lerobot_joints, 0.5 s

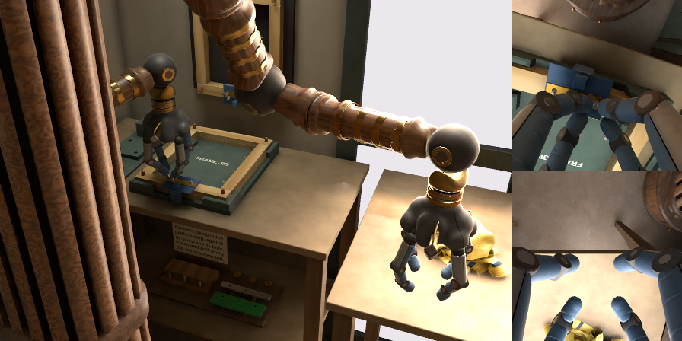R joints -17 39 113 114 145 95 24, 267 -607 138, 0 0 -100, 63 77 0, 65, tips 0 -42 179, 42 0 179, 0 42 179, -42 0 179. L joints -37 -11 17 111 3 -101 0, 441 126 82, 0 0 -100, -93 38 0, 12, tips 0 16 176, 20 0 179, 13 -16 176, -20 0 179. Torso joints 604. Base. Camera -626 -723 895, 75 41 -52, 48 -88 -1
{"right_j1.pos": -17.1, "right_j2.pos": 38.8, "right_j3.pos": 112.5, "right_j4.pos": 113.9, "right_j5.pos": 144.5, "right_j6.pos": 95.4, "right_j7.pos": 24.5, "right_grip.pos": 33, "right_thumb_x.pos": 0.0, "right_thumb_y.pos": -42.5, "right_thumb_z.pos": 179.0, "right_index_x.pos": 42.1, "right_index_y.pos": -0.1, "right_index_z.pos": 178.6, "right_middle_x.pos": -0.3, "right_middle_y.pos": 41.8, "right_middle_z.pos": 178.6, "right_ring_x.pos": -42.0, "right_ring_y.pos": 0.2, "right_ring_z.pos": 178.7, "left_j1.pos": -37.5, "left_j2.pos": -10.8, "left_j3.pos": 16.7, "left_j4.pos": 111.3, "left_j5.pos": 3.1, "left_j6.pos": -100.6, "left_j7.pos": -0.5, "left_grip.pos": 6, "left_thumb_x.pos": 0.0, "left_thumb_y.pos": 15.9, "left_thumb_z.pos": 175.6, "left_index_x.pos": 20.4, "left_index_y.pos": 0.1, "left_index_z.pos": 179.0, "left_middle_x.pos": 13.0, "left_middle_y.pos": -15.8, "left_middle_z.pos": 175.6, "left_ring_x.pos": -19.8, "left_ring_y.pos": 0.2, "left_ring_z.pos": 178.7, "t1.pos": 604.2, "forward.pos": 0.0, "left.pos": 0.0, "turn_left.pos": 0.0}

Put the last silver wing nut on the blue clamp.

{"right_j1.pos": -17.0, "right_j2.pos": 38.8, "right_j3.pos": 112.5, "right_j4.pos": 113.8, "right_j5.pos": 144.5, "right_j6.pos": 95.3, "right_j7.pos": 24.5, "right_grip.pos": 33, "right_thumb_x.pos": 0.0, "right_thumb_y.pos": -42.1, "right_thumb_z.pos": 178.6, "right_index_x.pos": 41.5, "right_index_y.pos": 0.0, "right_index_z.pos": 178.9, "right_middle_x.pos": -0.3, "right_middle_y.pos": 42.1, "right_middle_z.pos": 178.7, "right_ring_x.pos": -41.7, "right_ring_y.pos": 0.3, "right_ring_z.pos": 178.8, "left_j1.pos": -29.2, "left_j2.pos": -10.8, "left_j3.pos": 25.0, "left_j4.pos": 113.1, "left_j5.pos": 11.3, "left_j6.pos": -108.2, "left_j7.pos": 16.6, "left_grip.pos": 10, "left_thumb_x.pos": 0.0, "left_thumb_y.pos": 19.9, "left_thumb_z.pos": 178.7, "left_index_x.pos": 19.8, "left_index_y.pos": -0.3, "left_index_z.pos": 178.7, "left_middle_x.pos": 0.5, "left_middle_y.pos": -19.8, "left_middle_z.pos": 178.6, "left_ring_x.pos": -20.0, "left_ring_y.pos": 0.2, "left_ring_z.pos": 178.7, "t1.pos": 604.1, "forward.pos": 0.0, "left.pos": 0.0, "turn_left.pos": 0.0}
